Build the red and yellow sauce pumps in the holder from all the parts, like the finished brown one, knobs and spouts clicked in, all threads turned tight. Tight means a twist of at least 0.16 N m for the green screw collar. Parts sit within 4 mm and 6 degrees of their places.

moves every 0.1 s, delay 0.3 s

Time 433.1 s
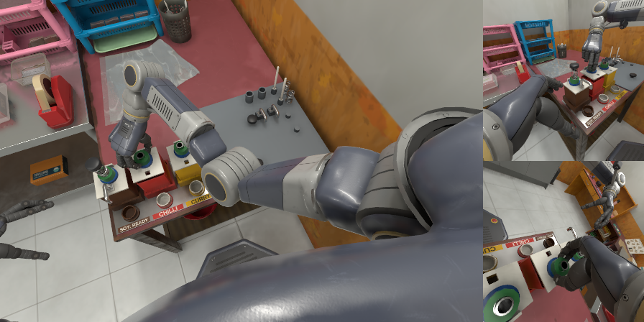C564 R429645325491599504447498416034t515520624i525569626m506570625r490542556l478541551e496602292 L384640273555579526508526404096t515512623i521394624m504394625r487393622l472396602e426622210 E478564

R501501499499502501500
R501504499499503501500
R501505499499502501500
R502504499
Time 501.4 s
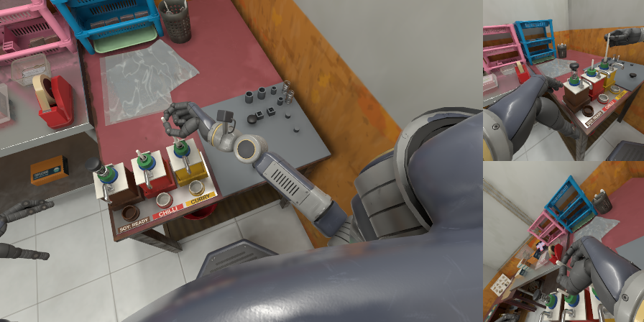C564 R450619336402514486486501599000t517536606i519554608m506543567r490542560l478541555e560625264 L384640273555579526508526404096t515512623i521394624m504394625r487393622l472396602e425622211 E478564

R501504500
hold
hold
hold
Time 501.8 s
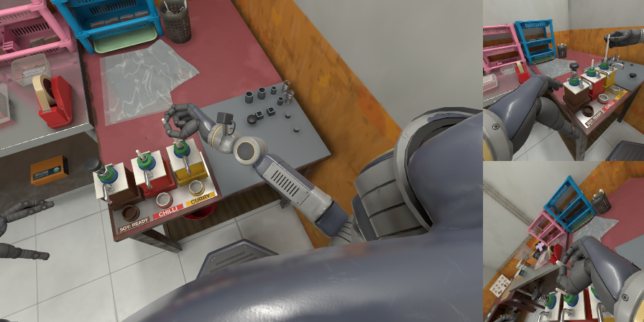C564 R450620336402514487487501599000t517536606i519554608m506543567r490542560l478541555e561625264 L384640273555579526508526404096t515512623i521394624m504394625r487393622l472396602e425622211 E478564

hold
hold
R501500499
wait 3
R503503499499499503500
R505508500499500505500
R506514502499501504500e506499503
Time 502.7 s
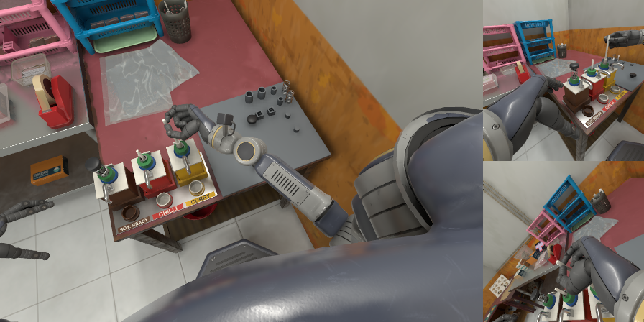C564 R450621336402514487487501599000t517536606i519554608m506543567r490542560l478541555e561625265 L384640273555579526508526404096t515512623i521394624m504394625r487393622l472396602e425622211 E478564

R506520502498500503500
R504522500
R502523499500500501500
R501525499
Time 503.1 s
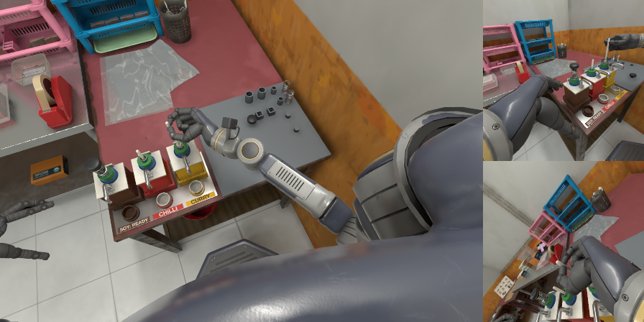C564 R451625336401509486486502599000t517536606i519554608m506543567r490542560l478541555e564624267 L384640273555579526508526404096t515512623i521394624m504394625r487393622l472396602e425622210 E478564

R501527500
R501522500
R501513499
R501505499
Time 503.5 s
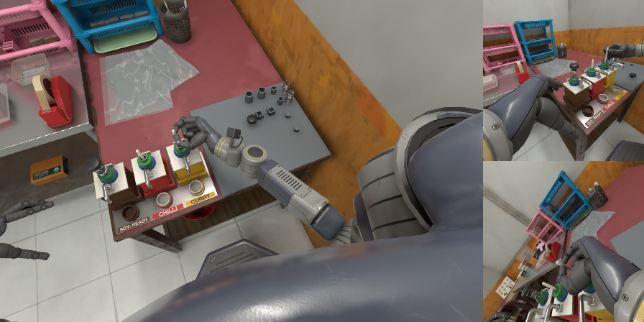C564 R452635336401507486486503599000t517536606i519554608m506543567r490542560l478541555e560625262 L384640273555579526508526404096t515512623i521394624m504394625r487393622l472396602e425622211 E478564

R501501499
hold
hold
Rt501502500
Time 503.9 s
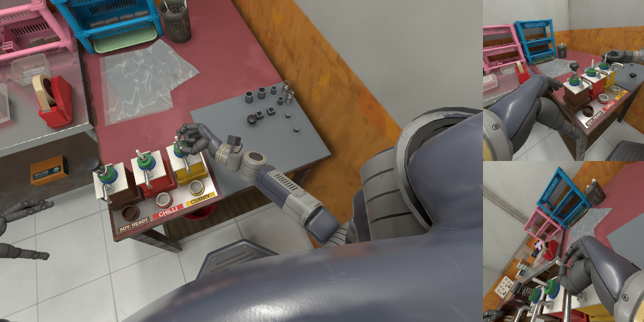C564 R452642336401507486486503599000t517536606i519554608m506543567r490542560l478541555e557626261 L384640273555579526508526404096t515512623i521394624m504394625r487393622l472396602e425622210 E478564

R501499499t500501500i500499500
R501498499t500499500i500501500
R501497499t500498500i500502500
R502494499t500496501i500503499
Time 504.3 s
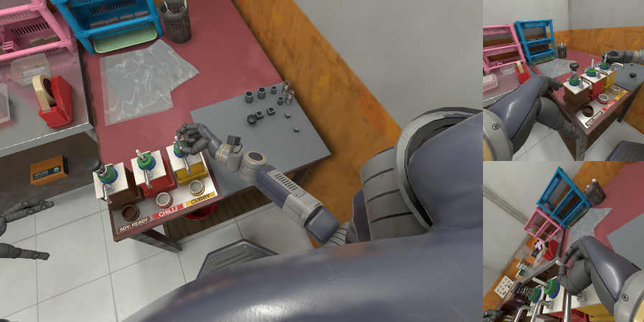C564 R452642336401507486486503599000t518536606i519554608m506543567r490542560l478541555e557626261 L384640273555579526508526404096t515512623i521394624m504394625r487393622l472396602e425622211 E478564

R502488500t500495501i499504500
R501478500t500497500i499507500m500500502r500500502l500500502
R501470499m500501503e512498507
R501477499501500497500m500501504r500500503
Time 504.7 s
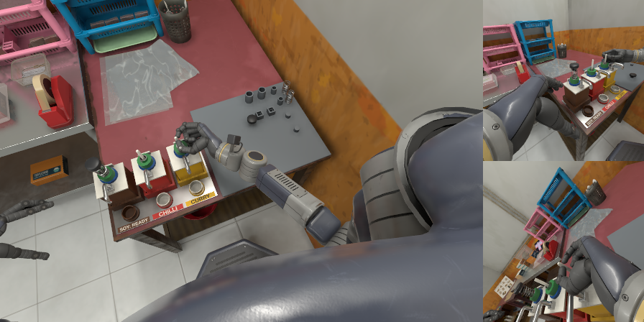C564 R452640336401507486486503599002t517533607i519556608m506544568r490542560l478541555e558625261 L384640273555579526508526404096t515512623i521394624m504394625r487393622l472396602e425622211 E478564

R502489500501500493500m500500502l500500502e513497513
R503493501501500492500m500500502r500500502e509497510
R502493501502500492500m500500502r500500502
R502493501502500490500
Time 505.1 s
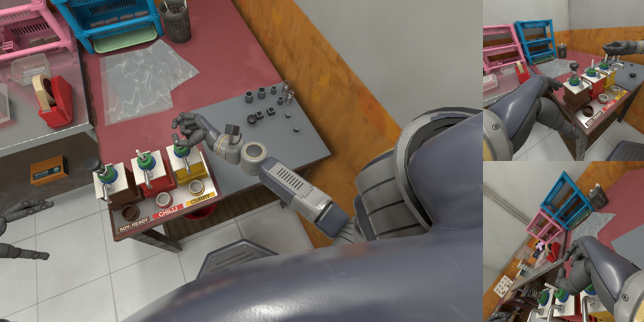C564 R452631336402511486486503599007t517531606i518563608m506544571r490542562l478540557e562625264 L384640273555579526508526404096t515512623i521394624m504394625r487393622l472396602e425622211 E478564

R502492500502500487500m500500502r500499501l501499501
R503490502503500485500r500499501
R504490503503500483500
R504490503503500481500r500499501l500499501
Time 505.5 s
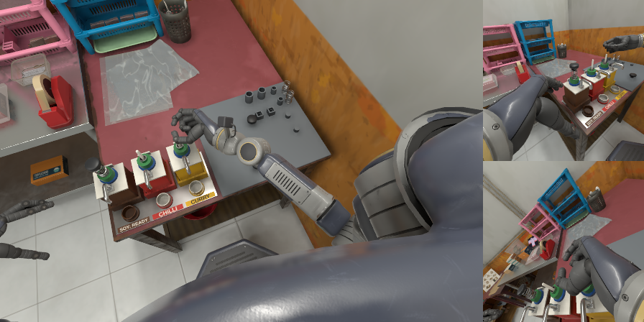C564 R453628337404525486486502599007t517531606i518563608m506544573r490542565l478540558e562625265 L384640273555579526508526404096t515512623i521394624m504394625r487393622l472396602e425622210 E478564

R503490502503500481500
R503489502503500482500
R503489502504500482500
R508493506503500482500
